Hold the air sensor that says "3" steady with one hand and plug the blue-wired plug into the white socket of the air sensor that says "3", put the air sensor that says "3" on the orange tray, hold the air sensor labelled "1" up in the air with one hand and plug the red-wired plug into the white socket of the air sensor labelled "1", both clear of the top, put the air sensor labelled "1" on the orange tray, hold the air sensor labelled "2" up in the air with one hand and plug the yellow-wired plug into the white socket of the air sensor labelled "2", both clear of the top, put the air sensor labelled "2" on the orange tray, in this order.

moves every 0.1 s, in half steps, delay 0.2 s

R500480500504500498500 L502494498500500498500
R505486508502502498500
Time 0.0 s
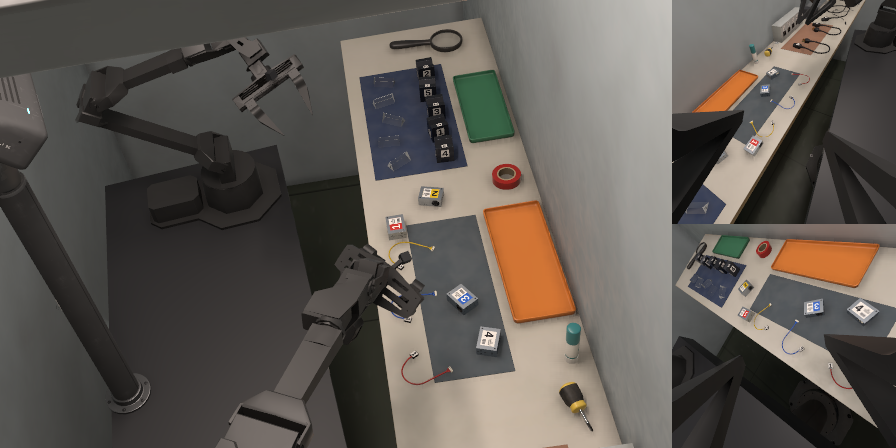C547 R483807495525575561574526438066 L439790579549560437414525457066

R514496519500504496500 L502492498498500498500
R530520541491508495500
R550554563481514494500
R570584582473522489500
R585604594470526485500
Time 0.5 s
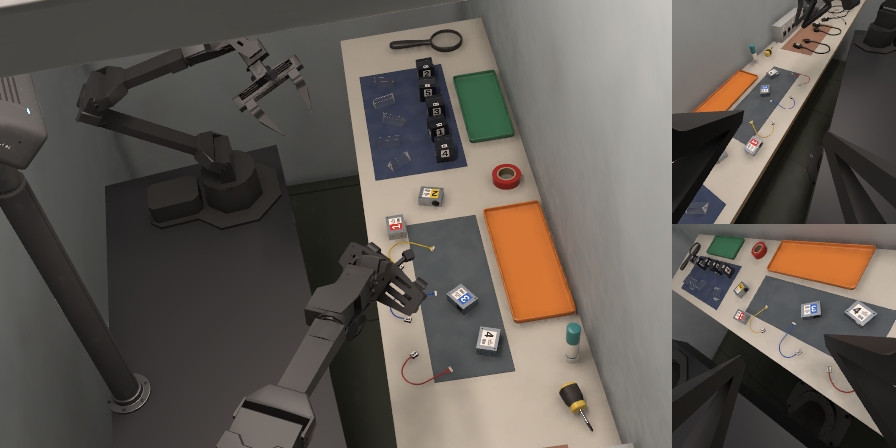C547 R487811499529577557572522434066 L439790579549560437414525456066

R586614596474526480500
R577620589478524480500
R557614571486520481500
R537606549491512487500
R521582530497506490500
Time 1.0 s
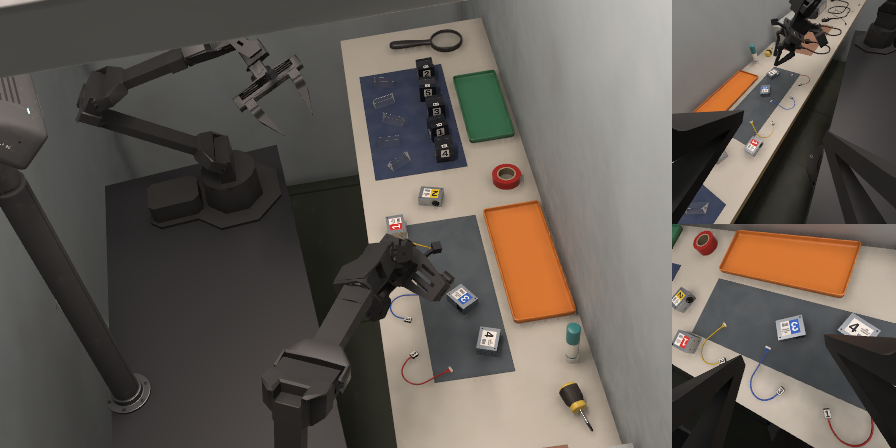C547 R502835515545582535560502420066 L439790579549560437414525456066

R510554521
R506524518
hold
hold
hold
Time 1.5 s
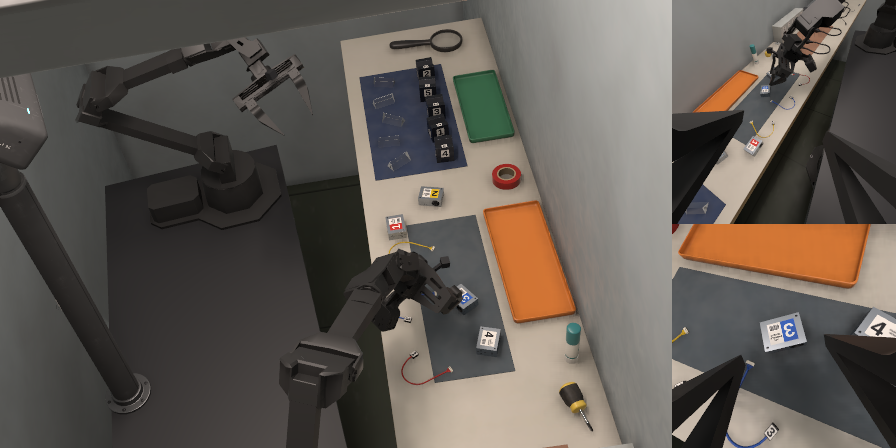C547 R505848517548582531557497418066 L439790579549560437414525456066

hold
R505488514506500497500
R512492519508500495500
R521510526
R527526532507500493500
R531536529
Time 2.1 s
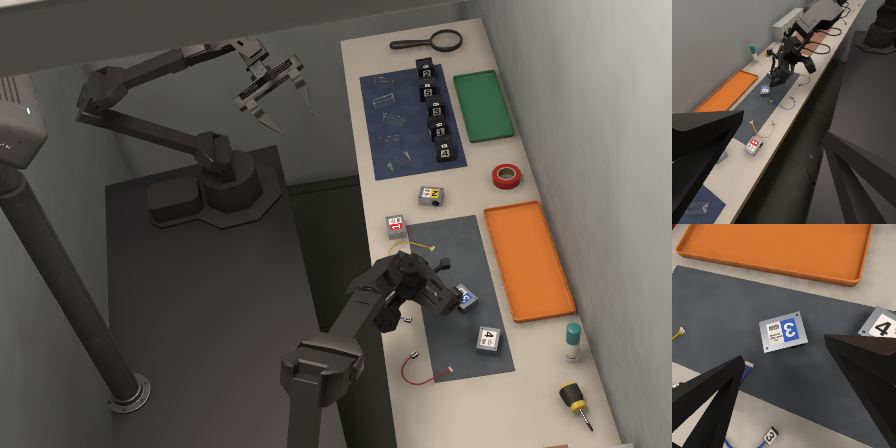C547 R505850518549581531557497418066 L439790579549560437414525456066

R529534527
R524522522
R520508518
R515496515
hold
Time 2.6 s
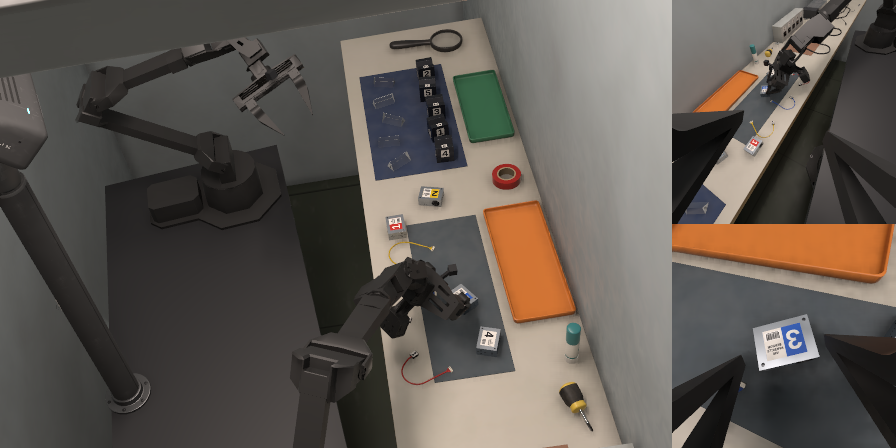C547 R509860522550581532558497418066 L439790579549560437414525456066

hold
hold
R509458509510500497500
R509442507514500495500
R505438508
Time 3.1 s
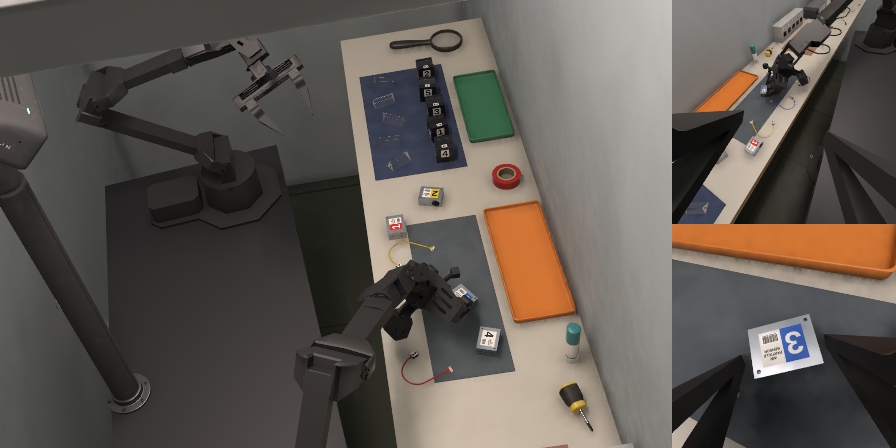C547 R510861522550581532558497418066 L439790579549560437414525456066

R503438508
hold
R501434512
hold
hold
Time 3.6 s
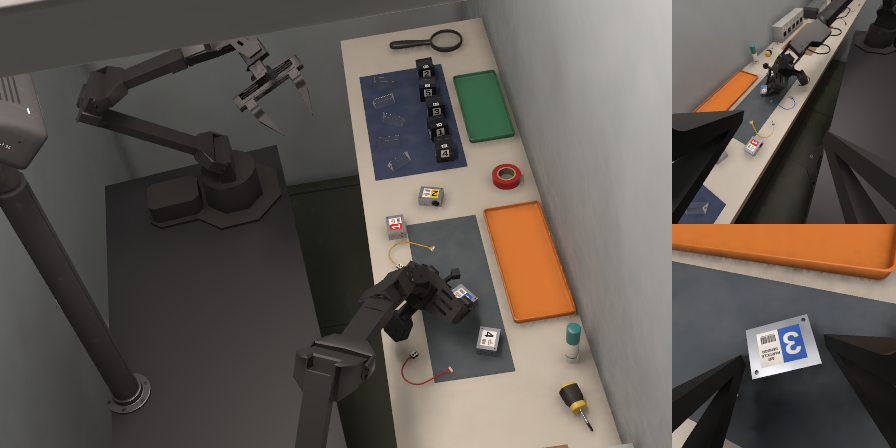C547 R510861522550580533557497418066 L439790579549560437414525456066

hold
R499440510
hold
R497440508
R499440510
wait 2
R501438512510498495460
R501438512510498495460
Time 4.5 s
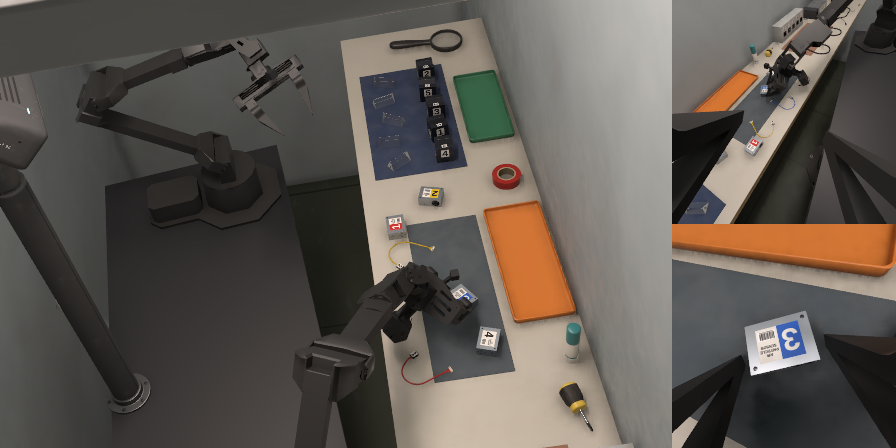C547 R509862521550580532557497418066 L439790579549560437414525456066

R501438512510498495460
R501438512510498497490
R501438512510498497490
R501438512512500497490
R503438512512500495500
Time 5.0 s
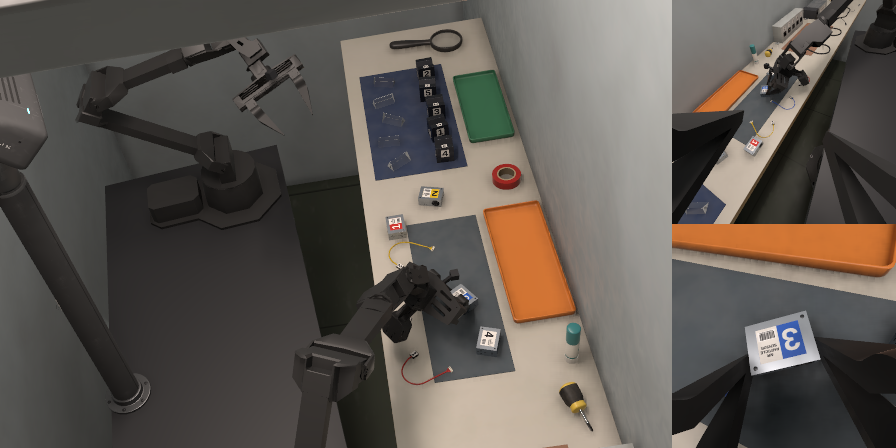C547 R509862521550580533558497418049 L439790579549560437414525456066

hold
hold
hold
hold
R503422514 L507496493506512495460
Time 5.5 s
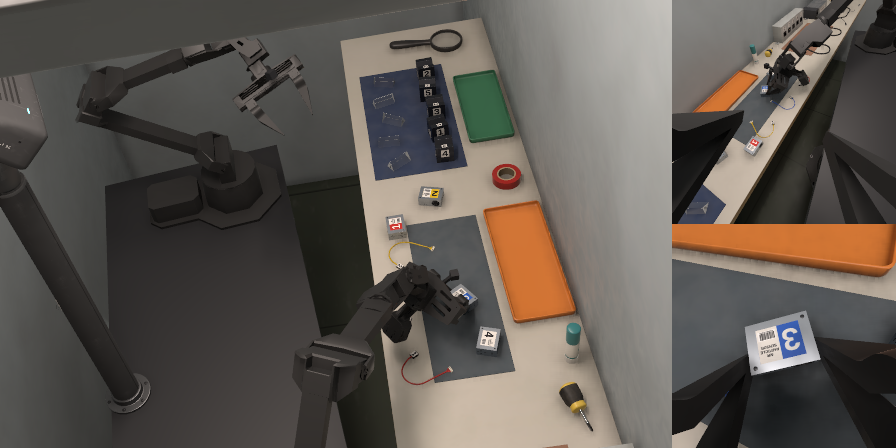C547 R509862521550580533557497418049 L439790579549560437414525456066

R505406512 L513500489515526490460
R506390503 L522510478530552483460
R510374495512502497500 L531522469542574476486
R511358485510502497500 L538534460551594467500
R513352469 L544542458554608461500
R515354446508500497500 L548544453554616455500
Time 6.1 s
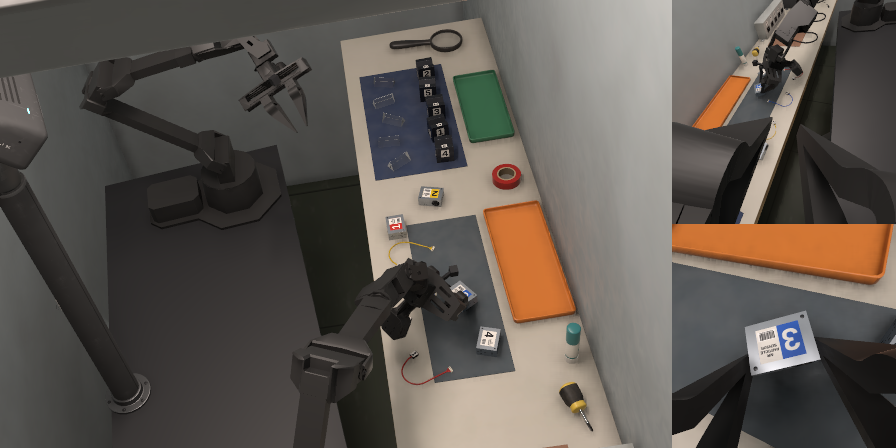C547 R509855521550580532558497418049 L442792576538567436409539487022

R521360424508498497500 L548544451550620453500
R523374407 L549544451544622452500
R526386399 L550544453539624450500
R524400397510500497500 L552546453535626448500
R522410399 L552546453531626449500
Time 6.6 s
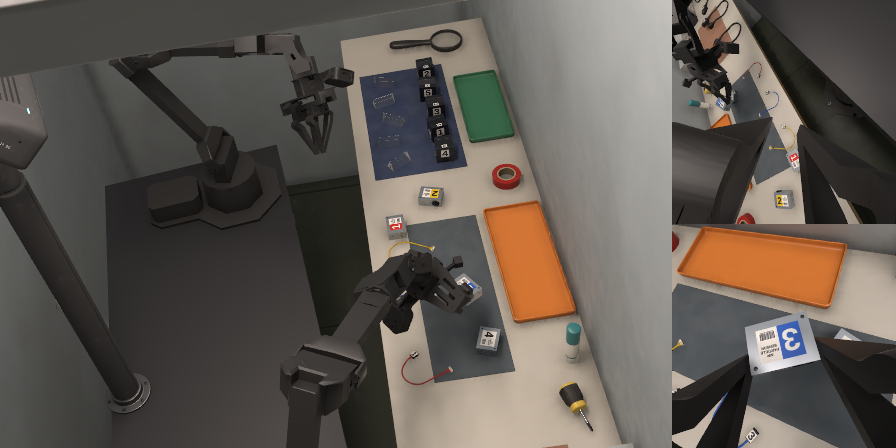C547 R512840508549581531558496419049 L451802568511581443448554566022

R519420410 L551544451527626451500
R517430424512502495500 L553544451526628453500
R514438440 L553542451522628454500
R509444451 L555540450520630456500
R506446463 L555540450518630458500
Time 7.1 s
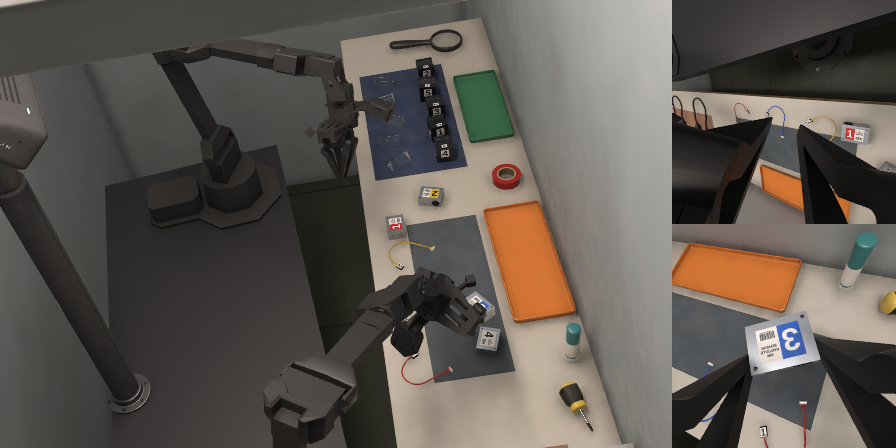C547 R515832491549581532558497419049 L460812560497591458537540584022

R505450471510500495500 L555538448516632460500
R504452482 L555540450514632462500
L557538450515632464500
L558540452513632467500
L558540452513634469500
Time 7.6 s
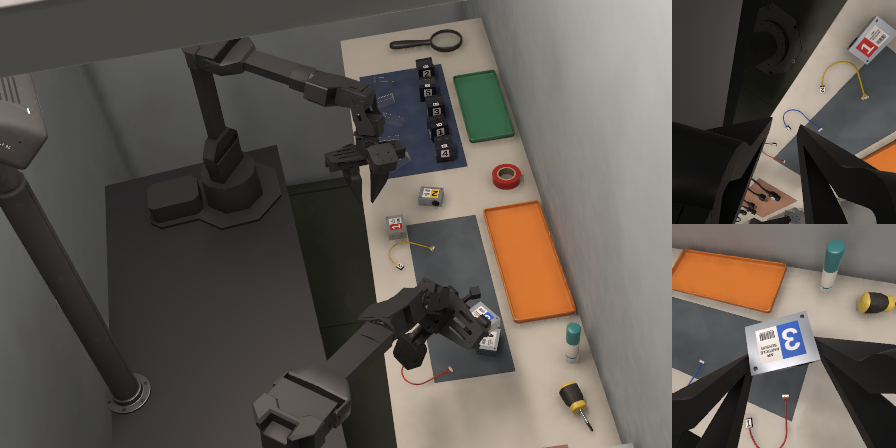C547 R516830484549581532558498418049 L471821551492597475597513521022

L558540452513634473500
L557540450516636474500
L559542450516636476500
L559546448516634478500
L557556450516628480500
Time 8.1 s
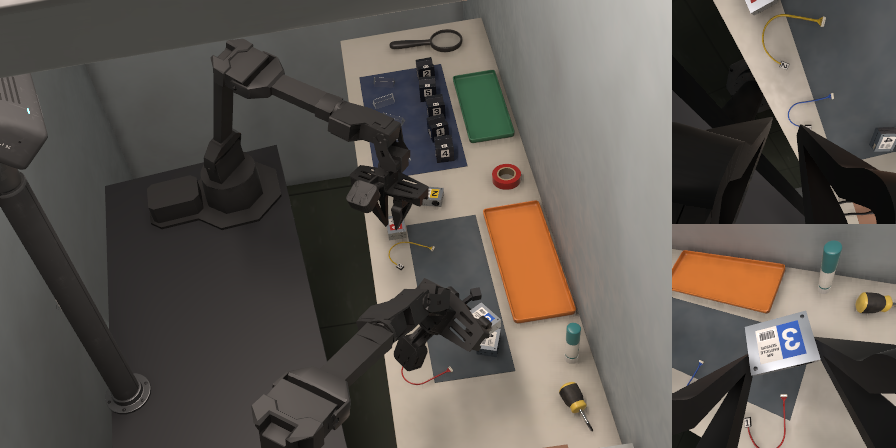C547 R516830484549581532558498418049 L482831542495600491575498434022

L554566455516614482500
L541576466513586487500
L526580475507556493500
L515564485504530496500
L507544491
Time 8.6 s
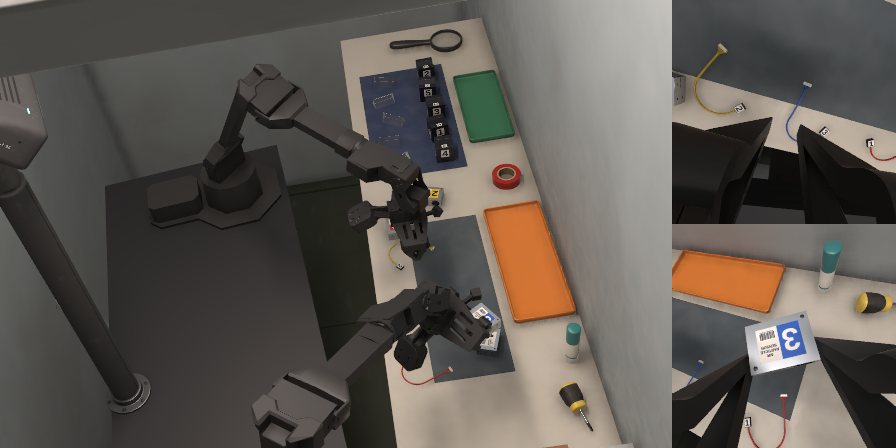C547 R516830484549581532558498418049 L491845535503600504506503400022

L504524496
hold
hold
hold
L505496491498500496500
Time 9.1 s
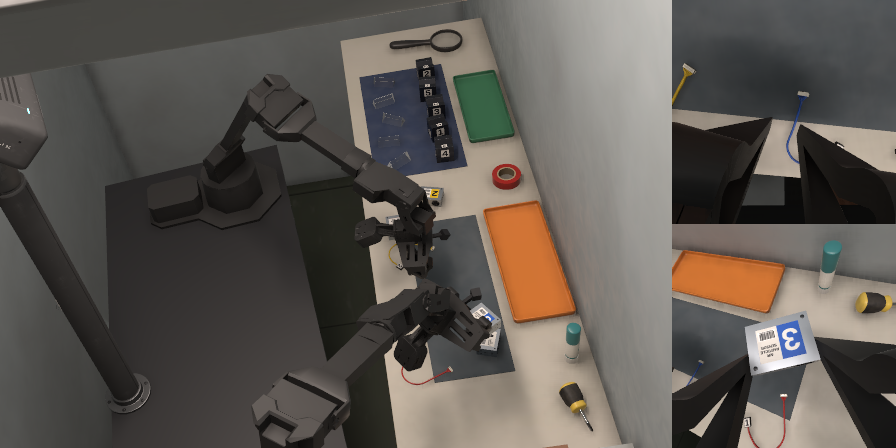C547 R516830484549581532558498418049 L492853534504600504498504400022

L506500483496496496500
L510512477496494496500
L511524471494490497500
L513530471493492495500
L511532473493492495500
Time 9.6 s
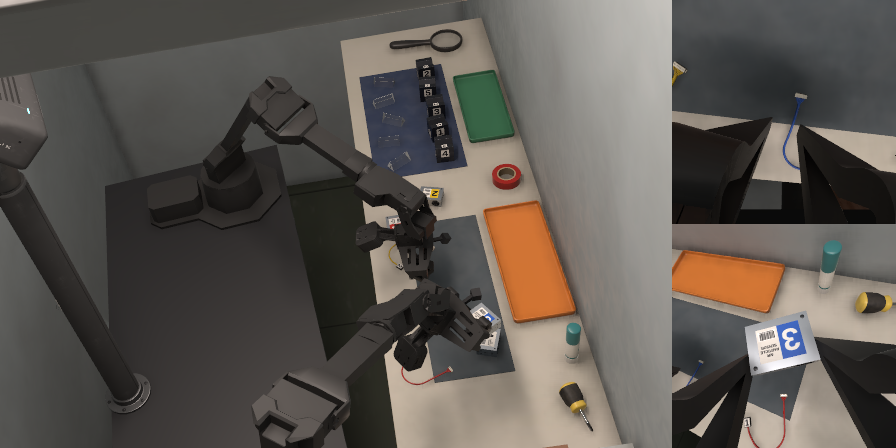C547 R516830484549581532558498418049 L492856532504600504501504400022

L508532481496496496500
L503528490498496498500
L501520494
L499512494
hold
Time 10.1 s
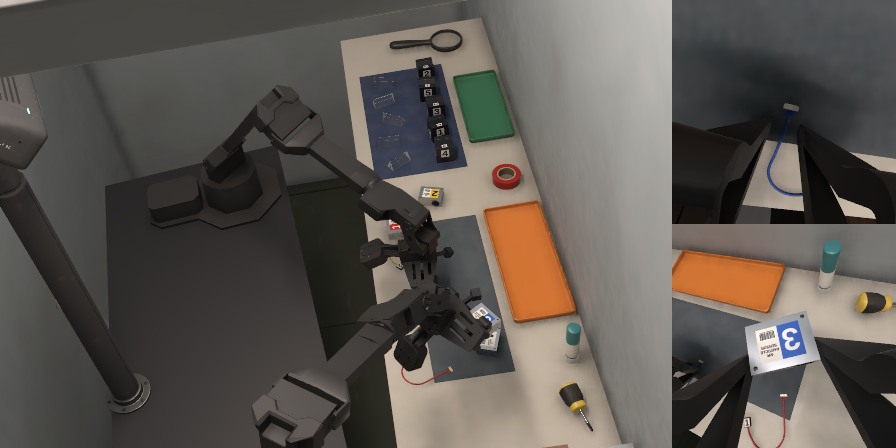C547 R516830484549581532558498418049 L493864530504600503505503400022

hold
L500500496500502498478
hold
hold
L499500486496502498500
hold
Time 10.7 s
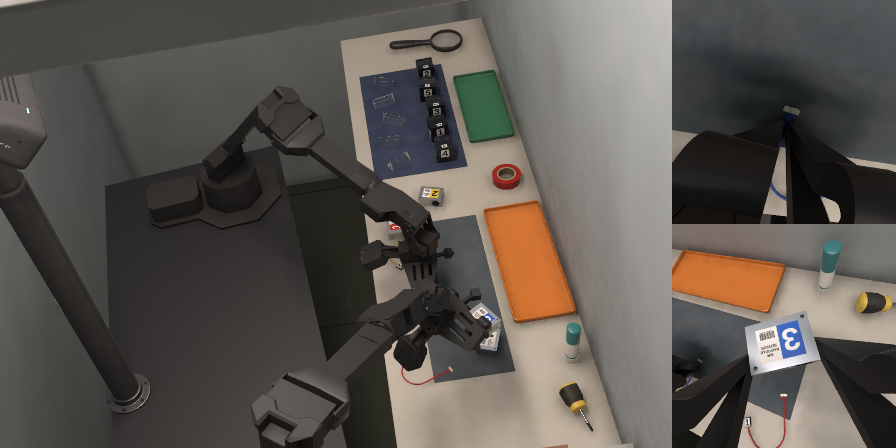C547 R516830484549581532558498418049 L493864531504600504505504400000

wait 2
L499496490
R500460502 L501488492498500498500
L507460489495500494500
L511428487493500493500
L511402487
L509378487
L509350489
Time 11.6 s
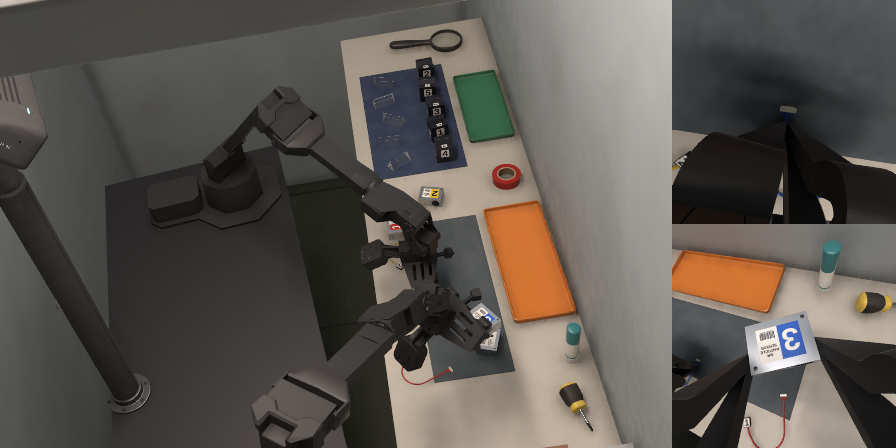C547 R516830484549581532558498418049 L493863531503600505505505400000

L507330491493500491500
L505316493493496491500
L502310496491490489500
L501312506489470489500
L502324518489448487500
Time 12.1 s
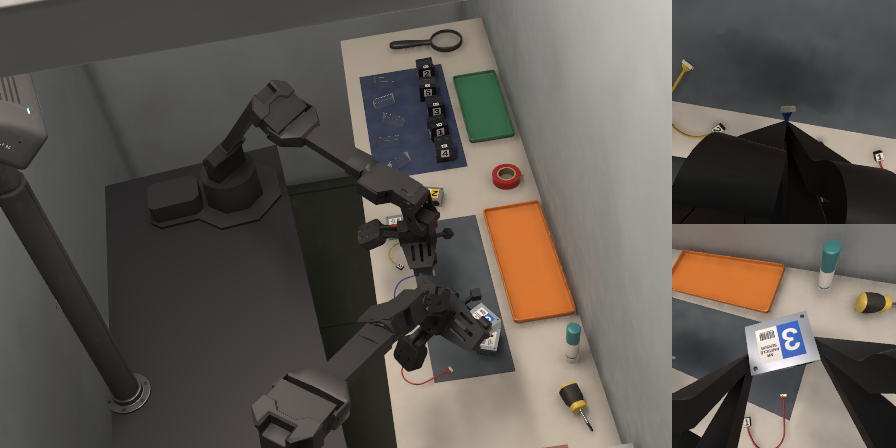C547 R516830484549581532558498418049 L493844531503600505506505400000

L503358530489424489500
L506396538489410491500
L508428537489402491500
L509444535489398489500
L509450533489398489500
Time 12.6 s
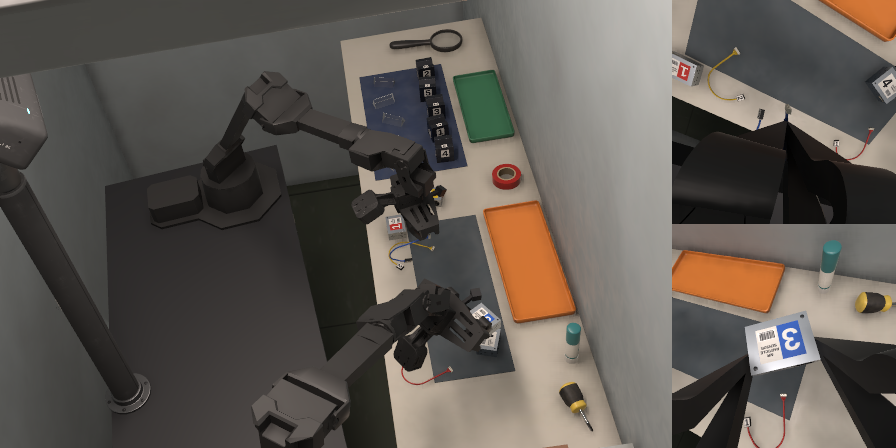C547 R516830484549581532558498418049 L494826535503600505547503412000

L509456535489398489500
L509456535489398489500
R500460504510500495500 L510458537489396491500
R492460517518500496500 L509458535491396491500
R479464536530502499500 L509460535491396491500
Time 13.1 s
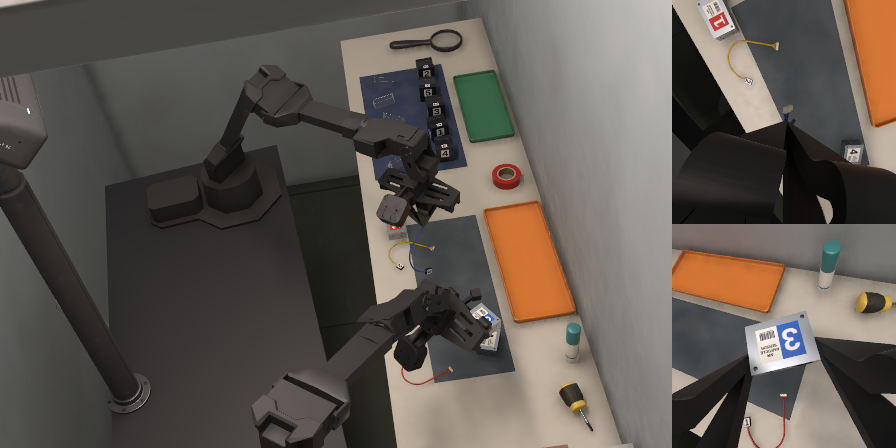C547 R516830484549581532558498418049 L495825541502600505593500464000

R459478570551506507500 L509460533491398489500
R438490604568508516500 L509460535491398489500
R420492632585508526500 L511458535491398489500
R412496647594506535500 L509458535491398489500
R405496658599504545500 L509458533491398489500
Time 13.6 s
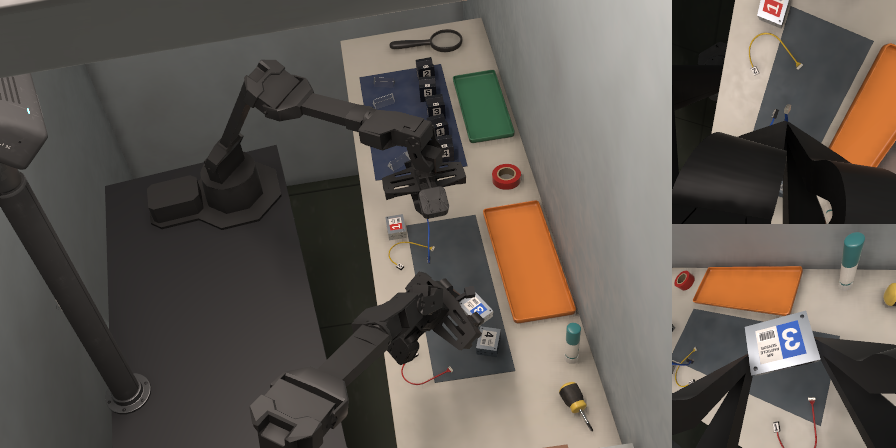C547 R511829495547573550553522418049 L497826547500600505594498535000

R404488666602500552500 L509458533493398489500
R404488666600496561500 L509460533493396489500
R402484668599488567500 L511460535493396489500
R405480658595482567500 L511460535493396489500
R415476641587478564500 L509460535493398489500
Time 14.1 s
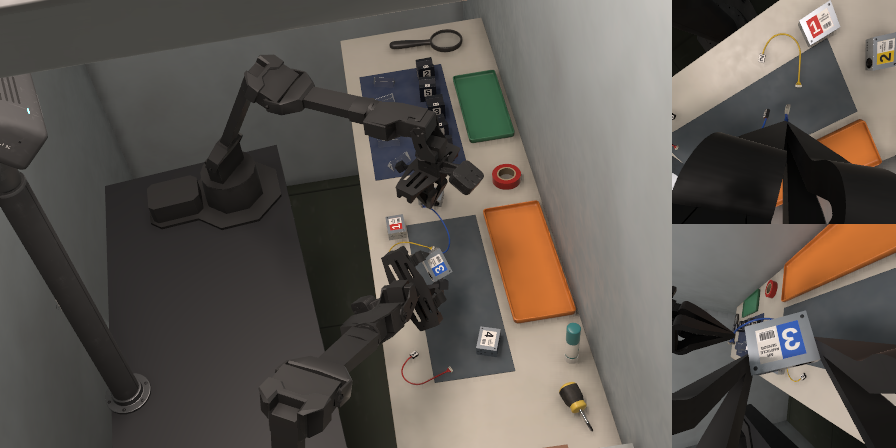C547 R494831525530540587531582451049 L499826553499600505547496588000

R427476618575478553500 L507460533493398489500
R443476594563480544500 L505460532493398489500
R458478566547484530500 L494460523493404489500
R474476545534488521500 L483460514493412489500
R487474527523494510500 L468462497493434491500
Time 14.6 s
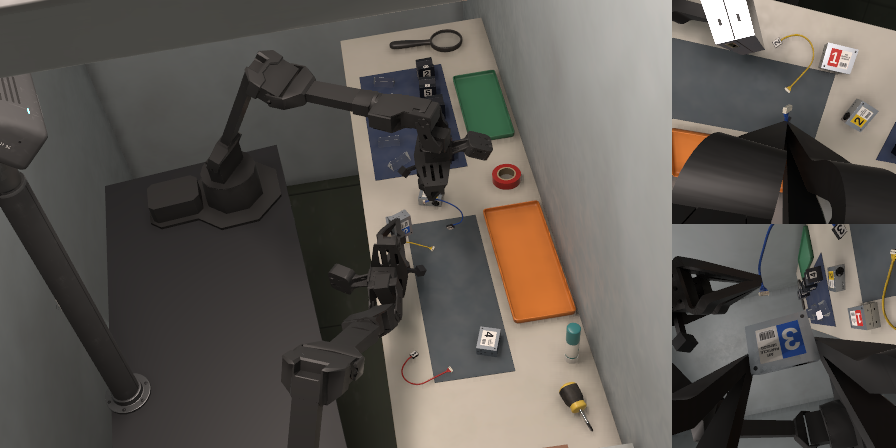C547 R479831548509501600496600499049 L501827560499600504477496597000

L458462484495458490500
L460462478495478490500
L468460479
L481460486
L489460493495500490500
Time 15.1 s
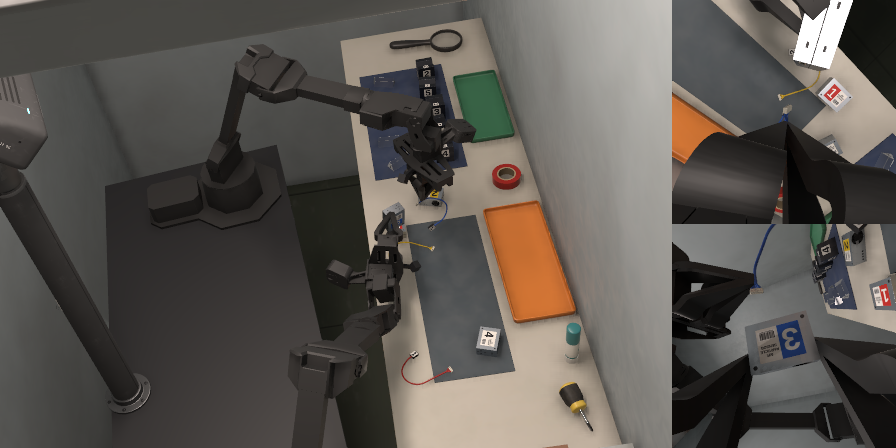C547 R477832552506492600489599508049 L495827559498600503443496582000

hold
hold
hold
hold
hold
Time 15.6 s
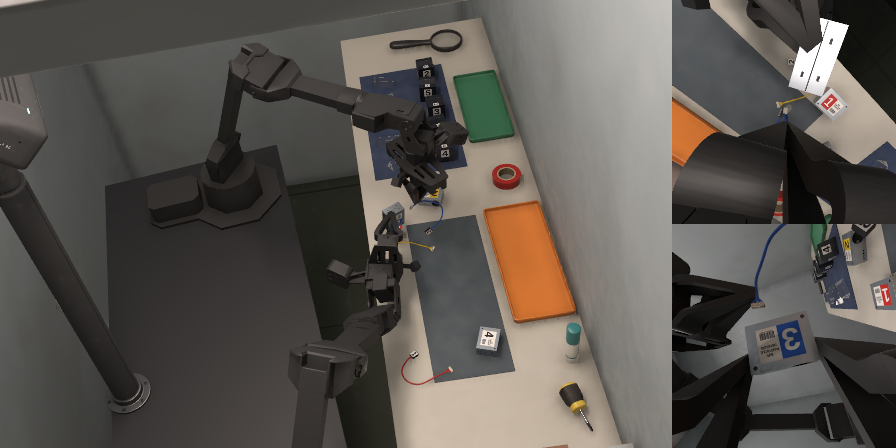C547 R477832552506492600489599509049 L493827558499600503443497582000

hold
hold
R500472504510496503500 L498462498
R502472502513492505500 L496460496
R504474500517486508500 L494460497
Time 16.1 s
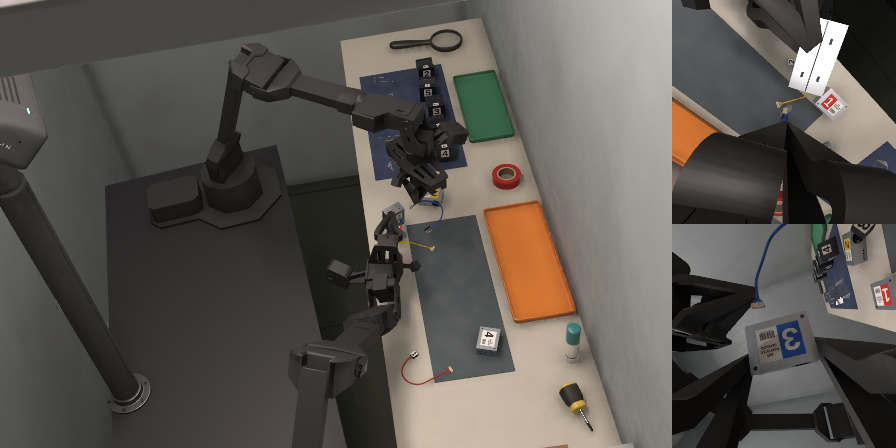C547 R477831552506492600489599509049 L493827558499600503443497582000

R508472499519482510500 L492460497
R508472499521478512500 L492460497
R508472499521478512500 L492460497
R506474499517482508500 L492460497
R506474499515486507500 L492460497
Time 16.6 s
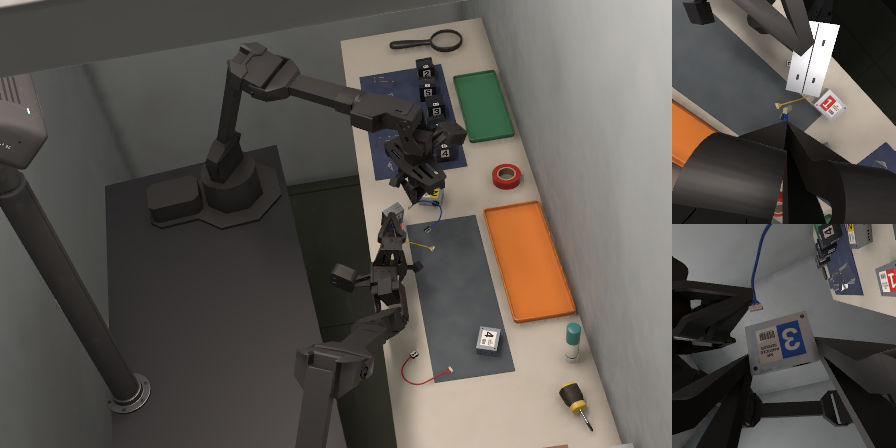C547 R476831552496485599480597514049 L492827558499600503443497582000

L492460497
R504470500
R502460502
R500450502510500497500
R500448504
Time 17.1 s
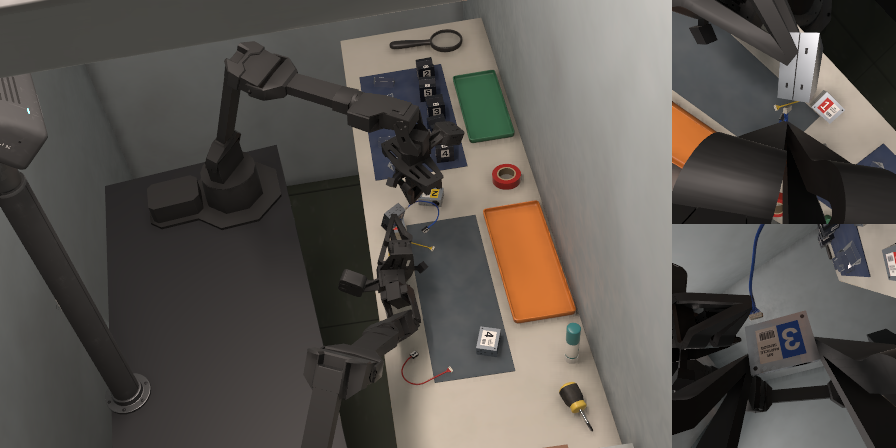C547 R477832551490480597475595517049 L491826557499600503443497582000

hold
hold
hold
L495466494
L493466493495502492500
L493466493
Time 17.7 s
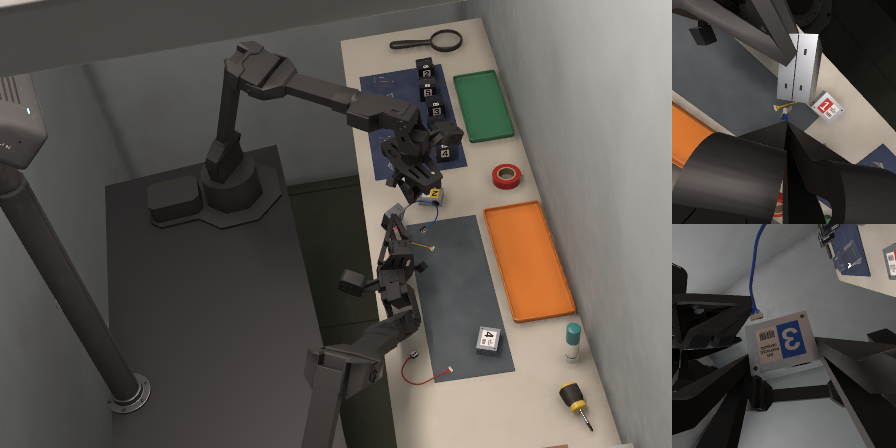C547 R477832551490480597475595517049 L491826557499600503443497582000

hold
hold
hold
hold
hold
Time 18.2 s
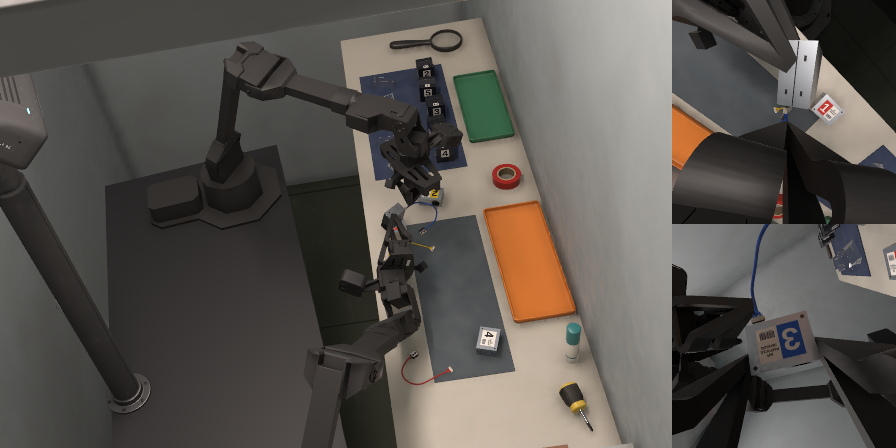C547 R477832551490480597475595517049 L490827557499600503443497582000

L493472495497502494500
L489478491498502498500
L487478491
L489478495498502498500
hold
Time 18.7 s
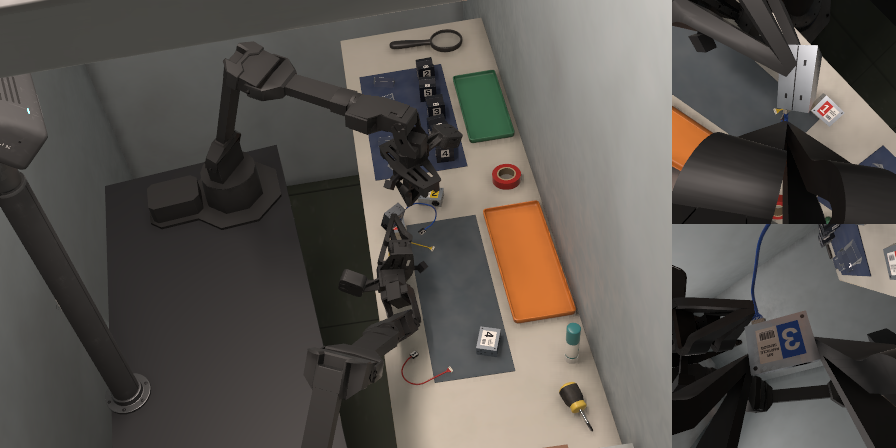C547 R477831551490480597475595517049 L490827556498600504444496583000

L494478497
hold
hold
hold
hold
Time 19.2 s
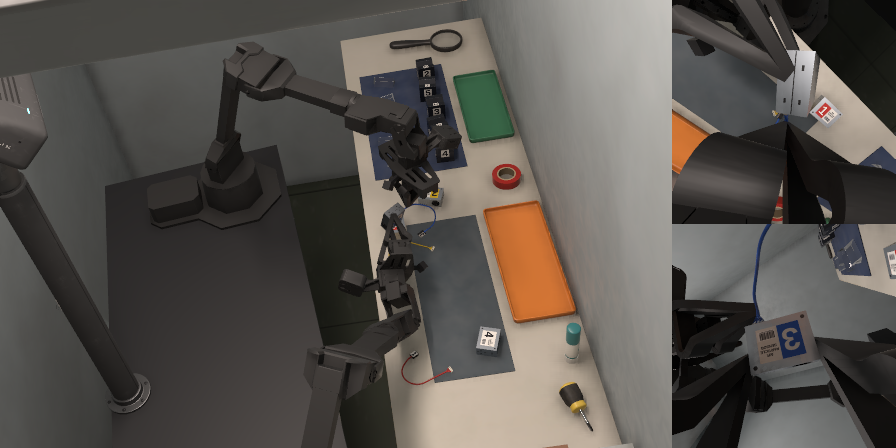C547 R477831551490480597475595517049 L489827556498600504444495583000

hold
L498478496500502496500
R504450502 L497478494501504494500
R522450500510506499500 L488478481499506494500
R542450498508510501500 L476478464498508496500
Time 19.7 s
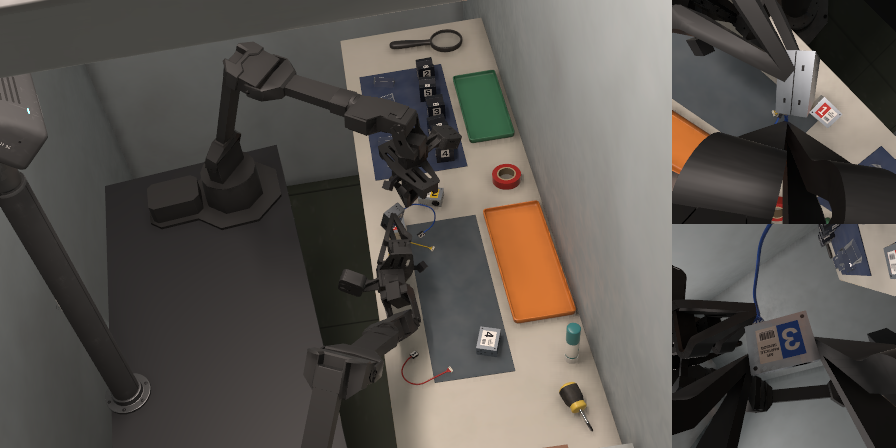C547 R476831551490480597475595517049 L489827556497600504444495583000

R564448494509514505500 L463478449494512499500
R581448490509518507500 L451478434492514503500
R585446488 L449478433490514503500
hold
R585446488
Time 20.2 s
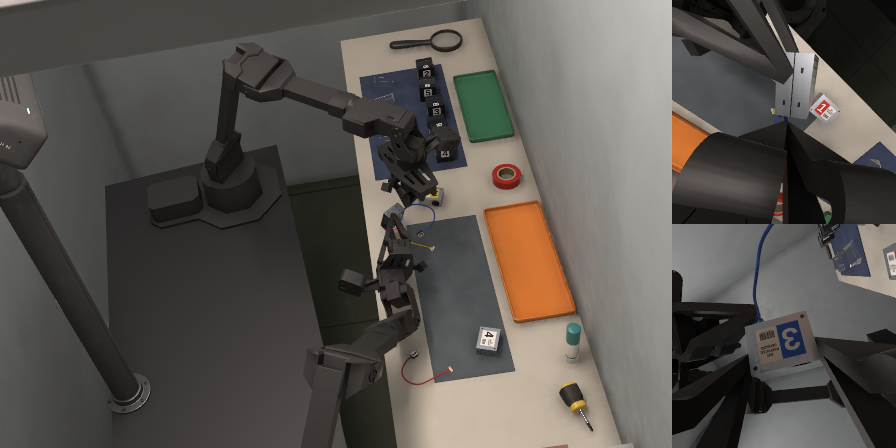C547 R477832552490480598475595517049 L489827556499600507445493583000

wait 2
R569446491511514505500 L460478444488510503500
R554446495510512503500 L469478455488508501500
R538448496510508501500 L481478468488504501500
R522448498510504501500 L490476479488502499500
R506448499510500499500 L499476492490500497500
R492448501510498497500 L508476503492498497500
